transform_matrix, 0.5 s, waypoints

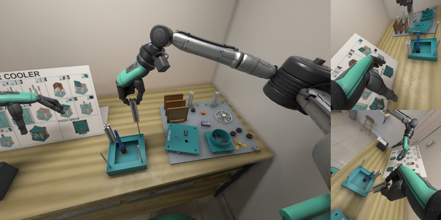R 462 4 252, 0 0 -100, 5 100 0, 4, tips 15 34 124, 16 62 125, 7 45 62, -10 43 56, -22 42 51. L 501 322 192, -13 -11 -98, -64 77 0, 96, tips 15 12 123, 21 -106 124, 4 -106 125, -13 -107 122, -28 -104 102. Base. Head -14 41. Camera 109 -20 548, 69 -18 -70, -23 -97 1
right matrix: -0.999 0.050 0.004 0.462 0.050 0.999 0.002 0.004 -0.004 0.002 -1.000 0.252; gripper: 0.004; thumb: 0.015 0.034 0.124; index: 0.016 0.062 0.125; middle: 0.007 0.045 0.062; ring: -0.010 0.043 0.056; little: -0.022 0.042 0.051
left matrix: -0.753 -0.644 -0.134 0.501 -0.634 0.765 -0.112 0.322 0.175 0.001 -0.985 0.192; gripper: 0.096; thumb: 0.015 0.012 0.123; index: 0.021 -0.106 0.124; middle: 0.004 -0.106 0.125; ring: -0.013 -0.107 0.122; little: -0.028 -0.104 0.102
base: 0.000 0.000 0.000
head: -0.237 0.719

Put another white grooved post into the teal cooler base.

right matrix: -0.999 0.050 0.004 0.462 0.050 0.999 0.002 0.003 -0.003 0.002 -1.000 0.191; gripper: 0.000; thumb: 0.016 0.046 0.120; index: 0.017 0.052 0.122; ring: -0.011 0.043 0.055; little: -0.021 0.041 0.051
head: -0.235 0.719
